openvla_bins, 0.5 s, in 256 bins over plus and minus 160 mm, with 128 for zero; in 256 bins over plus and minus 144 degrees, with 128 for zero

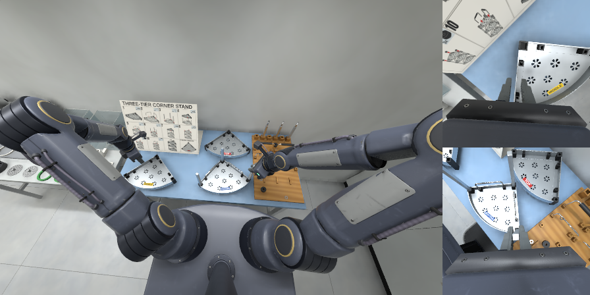R 143 96 678, -33 27 91, 64 -64 42, 11. L -438 66 799, 0 55 84, 65 63 -42, 20. Base. Camera 785, 0 -55 -84

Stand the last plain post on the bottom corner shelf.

127 130 130 128 128 128 0 128 128 128 128 128 128 47 128 128 128
